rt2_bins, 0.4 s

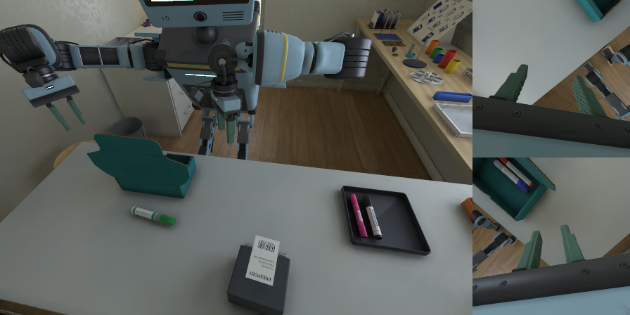R 523 -306 986, 17 25 -95, 82 -58 -1, 30. L 451 129 950, 14 1 -99, -84 -54 -12, 70. Base. Camera 945 262 1359, -69 -14 -71, -18 98 -2

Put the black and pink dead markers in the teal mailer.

0 128 128 128 128 128 128 185 126 206 128 122 135 175 93 128 128 128
